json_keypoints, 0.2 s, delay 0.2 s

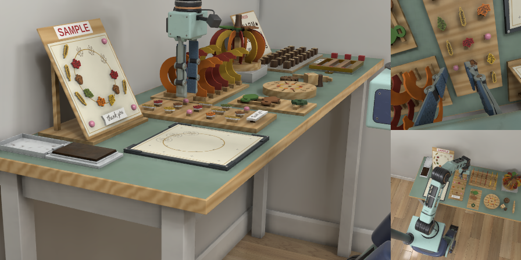R 593 -148 59, 0 0 -100, 0 100 0, 44. Base. Camera -104 1221 401, 42 -86 -28, -90 -45 2
{"arm": {"points": [593.1, -148.3, 178.8, 593.3, -180.4, 58.8, 593.3, -116.6, 58.7]}, "base": [0.0, 0.0, 0.000]}

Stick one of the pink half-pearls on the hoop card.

{"arm": {"points": [593.1, -148.8, 161.3, 593.3, -170.3, 41.3, 593.0, -127.7, 41.2]}, "base": [0.1, -0.1, 0.000]}
